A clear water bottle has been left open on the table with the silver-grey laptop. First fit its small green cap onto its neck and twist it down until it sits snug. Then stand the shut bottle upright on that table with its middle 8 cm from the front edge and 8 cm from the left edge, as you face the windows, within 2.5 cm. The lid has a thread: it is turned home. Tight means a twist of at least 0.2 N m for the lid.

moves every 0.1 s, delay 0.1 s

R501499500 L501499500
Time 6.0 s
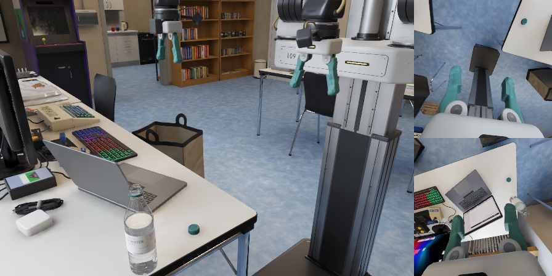C522 R476525459500600500562500422072e542435482 L556533402500600500438500578072e606426427

R501501501 L501501500
R501506501e499507500 L501506501e499507499
R501513501e500515500 L501513501e500514500
R501519500e500521499 L501519501e500521500
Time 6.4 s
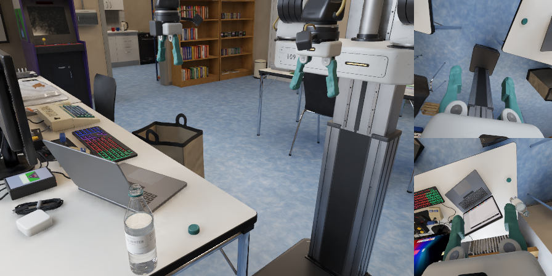C522 R476528460500600500562500422072e541438482 L556536402500600500438500578072e606429427

R501524500e499523499 L501524500e498523499
R501526500e498524499 L501527500e496524498
R501524501e499523499 L501524500e498523499
R501521501e500522499 L501521501e500522500
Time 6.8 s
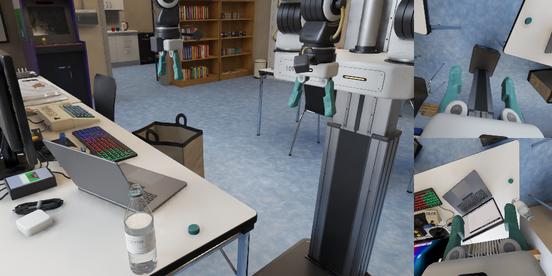C522 R476539459500600500562500422072e541447482 L555546402500600500438500578072e605438426

R502520501e500522500 L502521501e500522500
R502520500e500522500 L502521501e500522499
R501520500e499522500 L501521500e500522499
R501522500e499523499 L501522500e499523499
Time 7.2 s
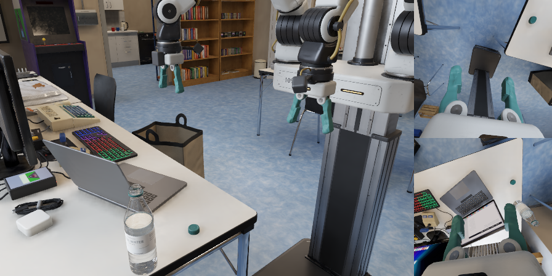C522 R476547459500600500562500422072e541456482 L556555402500600500438500578072e605447426

R501521501e500523499 L501521500e499522500
R501521501e500522499 L501520501e500522500
R501520501e500522500 L501520501e500522500
R501521500e499523500 L501521500e499523500
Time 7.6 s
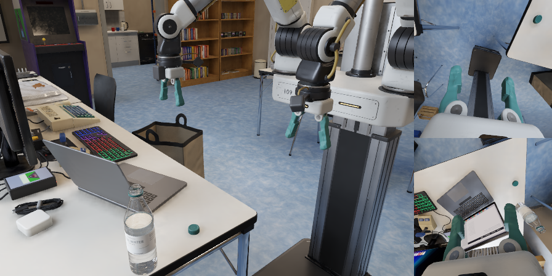C522 R476556460500600500562500422072e541465482 L556564402500600500438500578072e605456426

R501519500e500522500 L501519500e501522501
R501513500e502519501 L501513500e503519502
Re502511501 L501506501e503511501
R501501501
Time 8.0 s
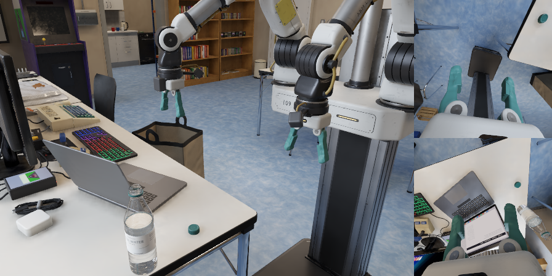C522 R476562459500600500562500422072e542472483 L556570402500600500438500578072e607463427

hold
hold
hold
R501499500 L501500500
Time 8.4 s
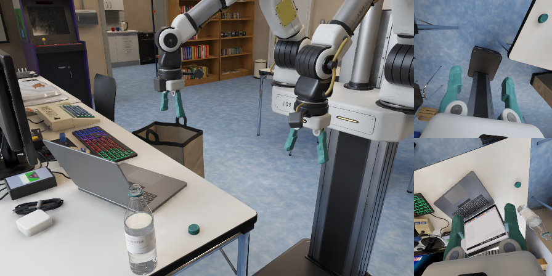C522 R476562459500600500562500422072e542472482 L556570402500600500438500578072e606463427

R502502498500499500480 L498501499499500501500
R504508493500495500500 L489504497497502504500
R507517486500490500500 L478508493494504508500
R509524479500486500500 L468512490491505512500
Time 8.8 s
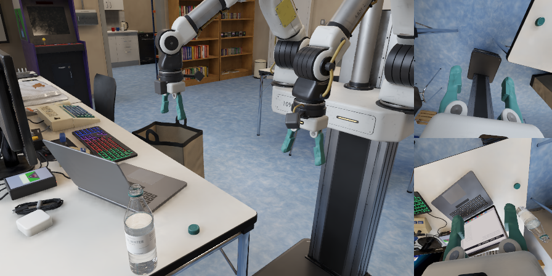C522 R477566457500600500567500426072e541474481 L551571400495600496440500580072e604464426

R510530475500483500500 L461514488490506514500
R511532473500482501500 L458515488489506516500
R511533473499481501500 L457515488489506517500
R512533473499481501500 L457514488489506517500
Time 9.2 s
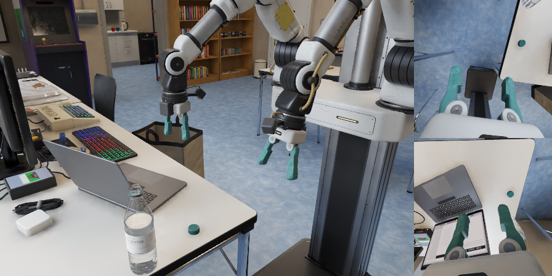C522 R481579446500600500583500445052e537480475 L534578395475595484446500584072e595469425

R512533473500481500500 L457514488489507517500
R511533472500481500500 L456514489490507518500
R511533473499481500500 L457514489490507518500
R511533473499481501500 L457513488491507518500
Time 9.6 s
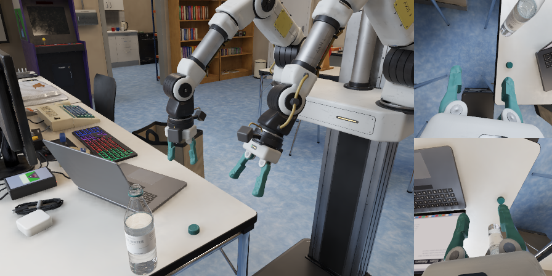C522 R485593435500600500595500469052e534489468 L517584390452584475454500589072e583478425

R512533473499481501500 L457513488491507519500
R512534472500481501500 L457513489491506519500
R511535474500482500500 L458513489492506519500
R510538476499482500500 L459513490492507518500
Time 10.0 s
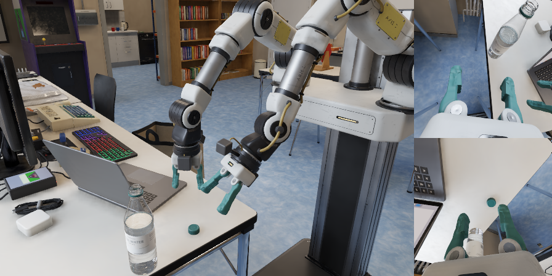C522 R489607423500600501600500495052e532501462 L499590386431567472462500593072e573491425

R508537480499484500500 L464512490493506516500
R507532485499487501500 L470509493495505514500
R504522491499492501500 L480505495497503510500
R503510496499496501500 L491501498498502506500
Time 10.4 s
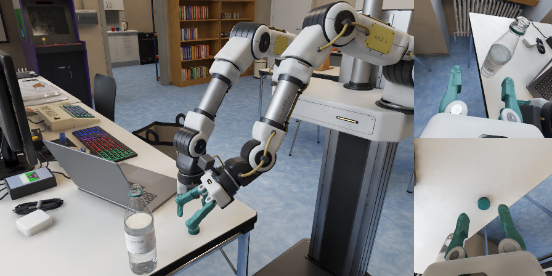C522 R492620417500600500599500514052e531514458 L486595382418551473469500595072e567504422

R502502499
R501499500
R500499500500500500500
hold
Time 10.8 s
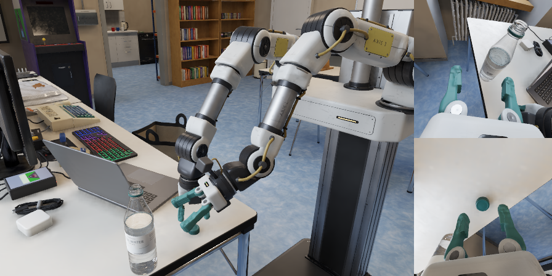C522 R492621416500600500599500515052e531515458 L485595382417549473469500595072e567505421

R501499501
hold
hold
hold
hold
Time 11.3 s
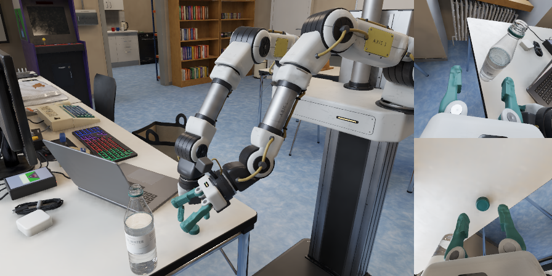C522 R492621416500600500599500515052e531515458 L485595382417549473469500595072e567505421

hold
R501499501
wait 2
R501509500
R501519500
R501523501
R500520501
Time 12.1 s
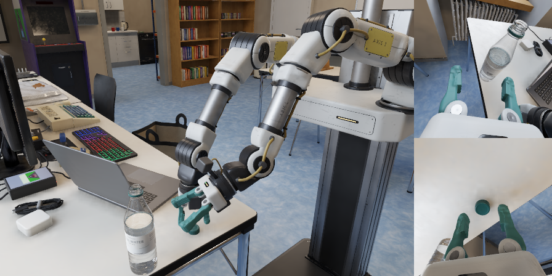C522 R492627416500600500599500515052e530520458 L485595382417549473469500595072e567505421

R500512501 L501498501
hold
R501499500
R501499500500500500460
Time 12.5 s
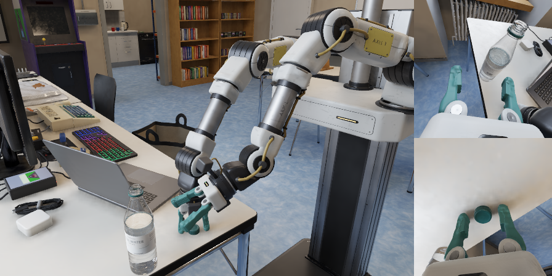C522 R492631416500600500599500515052e530523458 L485594382417549473469500595072e567505421

R501499500500500500460
R501499501500500500460
R501499501500500500460
R501498501500500500490
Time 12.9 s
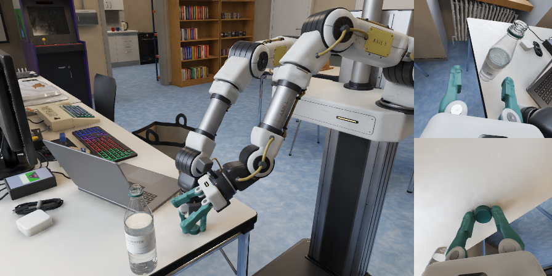C522 R492631416500600500599500515030e530524458 L485594382417549473469500595072e567505421

R501498500500500500490
R501499500500500500490
hold
hold
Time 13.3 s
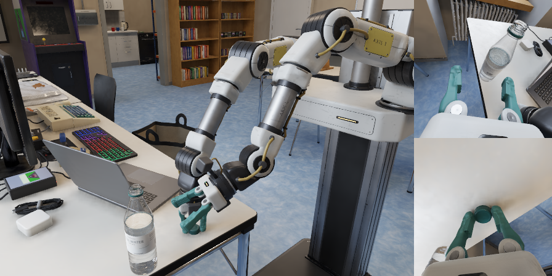C522 R492631416500600500599500515030e530524458 L485594382417549473469500595072e567505421

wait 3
R501487501500499501500
R501475501500497501500
R501461502500494500500
R503454504500491499500
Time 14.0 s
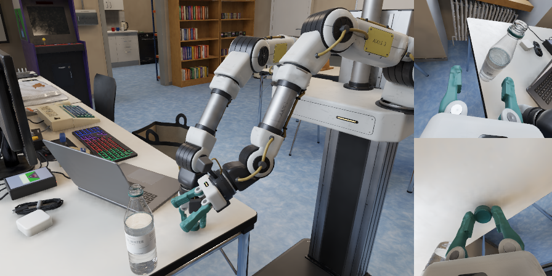C522 R492625416499600500598501517030e531515458 L485594382417549473469500595072e567505421

R504448506500487500500
R506447509501484500500e509456511
R507446510501483500500
R508446510501482499500 L501500501
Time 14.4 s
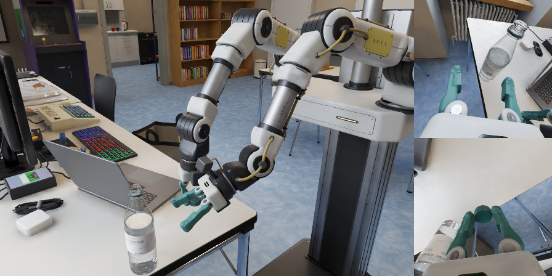C522 R493604419499600499593501536030e534496463 L485594382417549473469500595072e567505421

R507447510501482499500 L500502504499500504500
R507448511501482499500 L498505508497500508500
R507454511501482500500 L497508512496499512500
R507460511501481500500 L496510514495499515500
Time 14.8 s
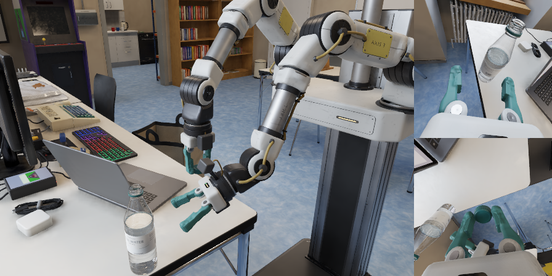C522 R496583423499600499582501557030e538482472 L484596384414543472469500595072e565510423

R507469511501481499500 L493511514494500516500
R507476511500481499500 L490511512494500516500
R507482510500482500500 L486509509495500514500
R507487509501483500500 L484506505497500510500
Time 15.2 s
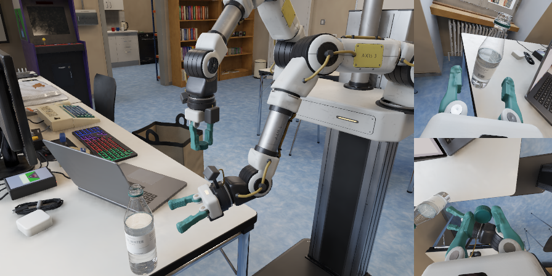C522 R499571427499600499564501577030e541475478 L481601389407521470469500595072e563523426

R506490508501486500500 L489502502498500506500
R504493506500489500500
R503495503
hold
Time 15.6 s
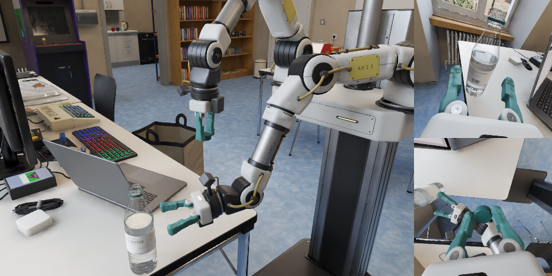C522 R500568430499600500549501587030e543472481 L477602390406514469469500595072e563528426

L501499500
hold
hold
L490501497
L479502493
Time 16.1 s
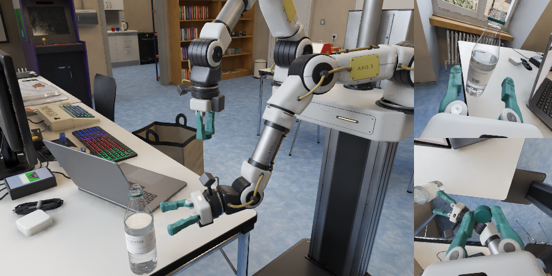C522 R501568430499600500549501587030e543472481 L475602390406513469469500595072e563529425

L474503490
L476501491501500499500
L478500493
L481499494
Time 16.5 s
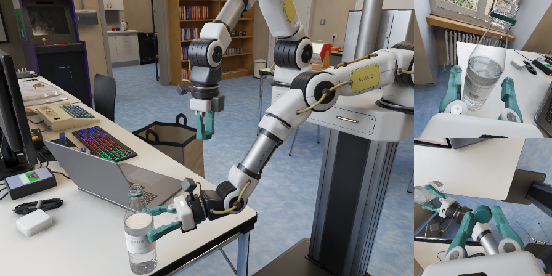C522 R500568430499600500549501587030e543472481 L464603386406514469469500595072e565540423

L489499496500500500500
hold
hold
L502499501500500500460
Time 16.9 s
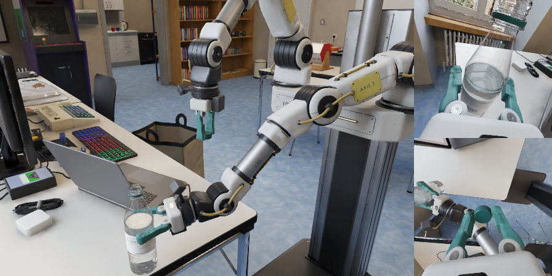C522 R500568430499600500549501587030e543472481 L461603385406514469469500595072e567545422

L501499501500500500460
L501499501500500500460
hold
hold
L502498500500500500490
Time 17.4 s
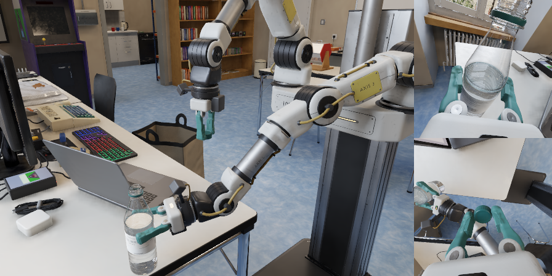C522 R500568430499600500549501587030e543472481 L461604385406514469469500595066e567546422

L502498500500500500490
L502498500500500500490
hold
hold
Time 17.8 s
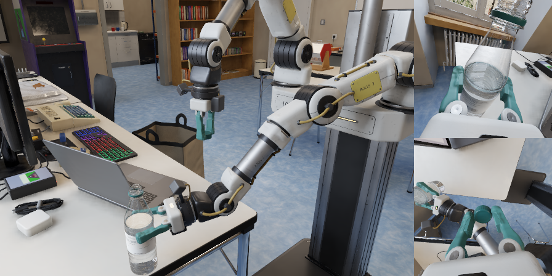C522 R500568430499600500549501587030e543472481 L461604385406514469469500595065e567545422

hold
hold
hold
hold
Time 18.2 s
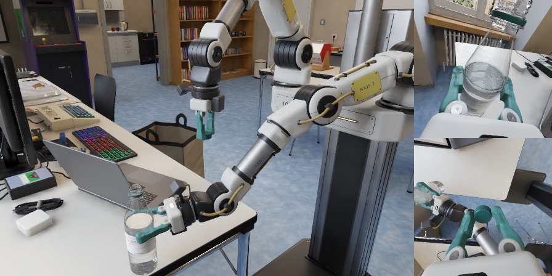C522 R500568430499600500549501587030e543472481 L461604385406514469469500595065e567545422

L502497500
hold
L502497501
L502497501
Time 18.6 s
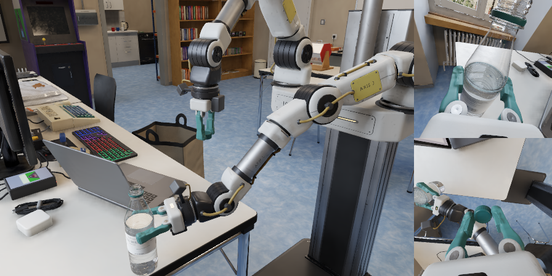C522 R500568430499600500549501587030e543472481 L461604385406515469469500595065e566545422

hold
hold
R501499501500496500500 L504488504500501501500
R501499500500491500500 L509481510499502501500
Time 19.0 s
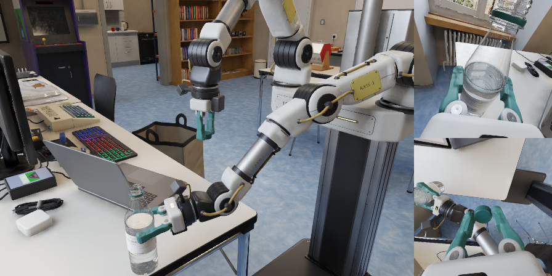C522 R500568430499600500547501588030e543472481 L462603385406514469469499595065e566542423

R501499500500487500500 L518481522499505501500
R502499501500485500500 L526489532500507501500
R502499501500483499500 L530495538500509501500
R501499501500482500500 L530497539500510501500
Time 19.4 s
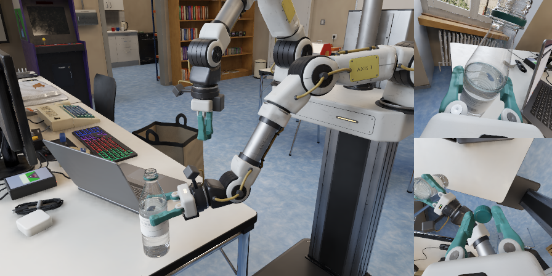C522 R500568430500600500528500596030e541473482 L471598396404514478477500597065e563526427

R501500500500482500500 L530499539500511500500e498482513
R501499500500484500500 L531499539499511500500e498486515
R502499500500487500500 L532499540499511501500
R501498500500490500500 L531498540500510501500
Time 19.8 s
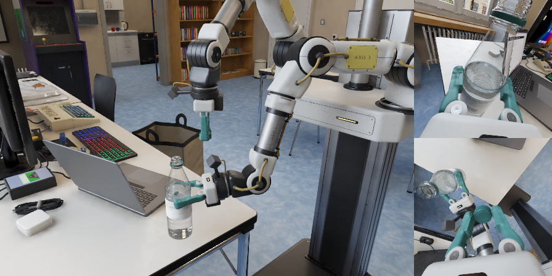C522 R500568430500600500506500600030e540473483 L484598412401514492492500600065e562518433

R501499500500494500500 L531499539500510501500
R501499500 L530499537500510501500
L525499531500509501500
L519499523500506501500
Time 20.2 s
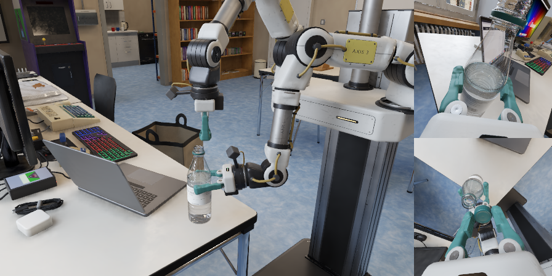C522 R500568430501600500500500600030e540473483 L496598426401514505505500600065e562514437

L511499513500504500500
L505499506
hold
hold
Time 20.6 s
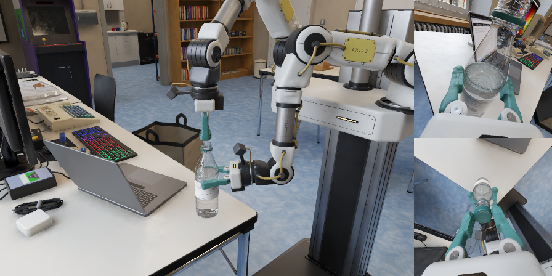C522 R500568430500600500501500600030e540473483 L498598430401514508508500600065e562514438

hold
hold
hold
L501498500500500501500
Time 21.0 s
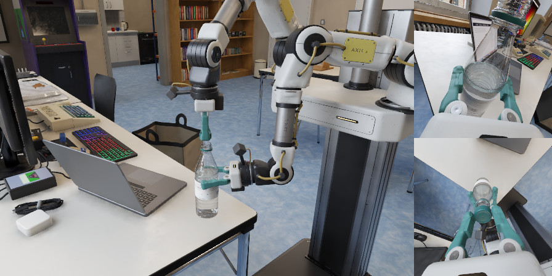C522 R500568430500600500501500600030e540473483 L498598430401514508508500600065e562514438

R502500500
R502504500
R503508500
R503510500500500501500
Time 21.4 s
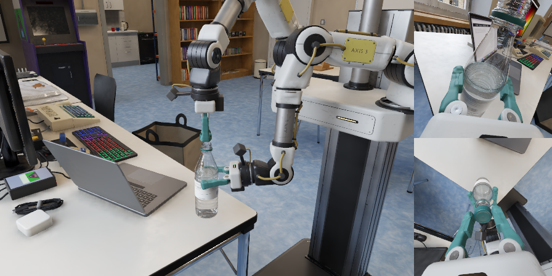C522 R501570429500600500501500600030e539474482 L498598430401514508508500600065e562514438

R502509500
R502509500
R502508500
hold
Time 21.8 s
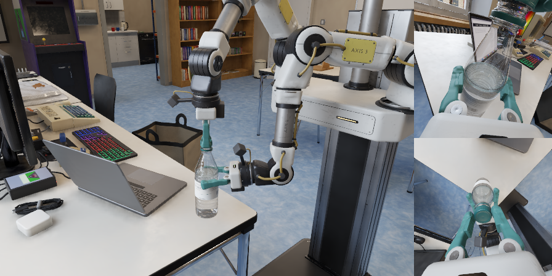C522 R501574429500600500501500600030e538475481 L498598430401514508508500600065e562514438

hold
R501501501
hold
hold
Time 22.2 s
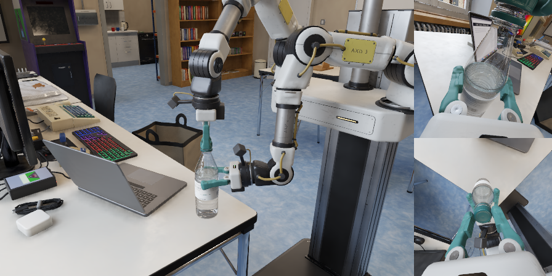C522 R501574429500600500501500600030e538475481 L498598430401514508508500600065e562514438

R502501500500521500500
R502501500500543500500
R502501500500555500500
R502501500500556500500e510501489
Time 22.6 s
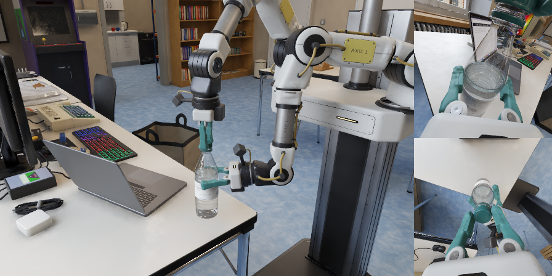C522 R501574429500600500546500589030e540475479 L498598430401514508508500600065e562514438

R502501501500557500500
R502501501500556500500
R501501501500556500500
R501501500500557500500
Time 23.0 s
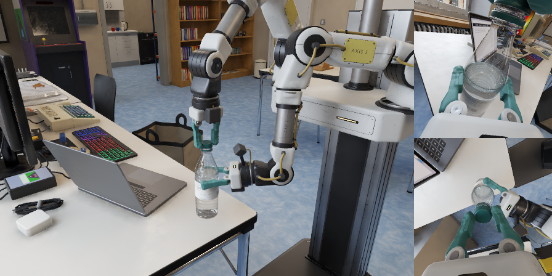C522 R501574429500600500595500531030e544475476 L498598430401513508508500600065e562514438

R502501500500557500500
R502500500500556500500
R502500501500556500500
R502500501500556500500
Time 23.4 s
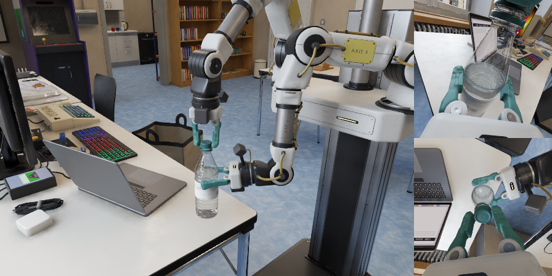C522 R501574429500600499589500454030e548475473 L498598430401513508508500600065e562514438

R502501501500557500500
R502501500500557500500
R502500500500557500500e511505487
R502500500500557500500
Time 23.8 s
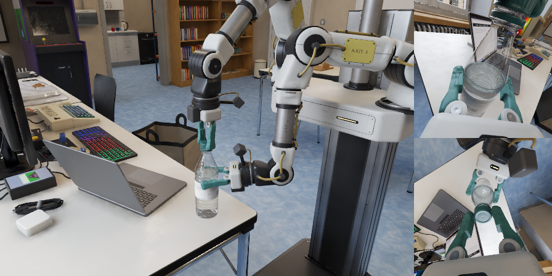C522 R501574429500600500530500405030e551476469 L498598430401513508508500600065e562514438

R502500500500556500500
R502500501500556500500
R502500501500556500500 L501498501
R502500501500557500500
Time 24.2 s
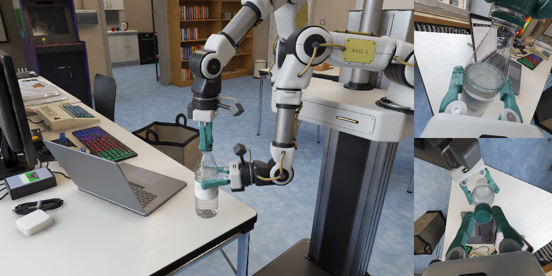C522 R501574429499600500453499411030e556477465 L498598430401513508508500600065e562514438

R502500500500556500500
R501499500500555500500
R501499500500555500500e504505493
R502499500500554500500e501503496
